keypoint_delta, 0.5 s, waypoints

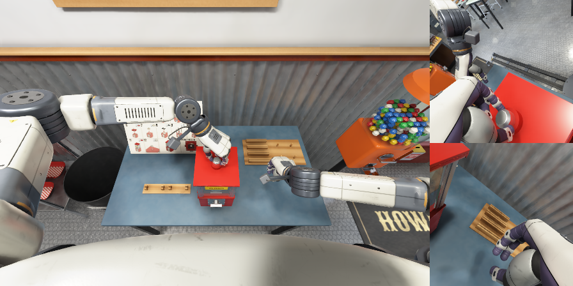R 229 642 279, 0 100 0, 0 0 100, 15, tips 15 32 124, 23 62 126, 6 62 126, -10 40 66, -21 39 60. L 6 540 290, -1 100 0, -90 -1 44, 12, tips 16 -28 124, 15 -66 125, 7 -44 67, -10 -40 59, -21 -40 54. Base. Head 0 56. Camera 864, 0 83 56, 100 0 0

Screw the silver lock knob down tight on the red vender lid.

R500500501500501504500501495t500500500i500500500m500499500r500500500l500500500 L499499500530501506474500494t500487496i503517495m500499496r499498497l500498497 B500500500 E500500
